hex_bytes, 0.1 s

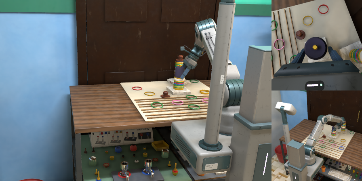R 297 479 1808, -50 87 -3, -7 -1 100, 80. Base. Camera 599, 1 31 95, 100 -3 0

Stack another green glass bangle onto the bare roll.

7767BC76580080080045A800800800
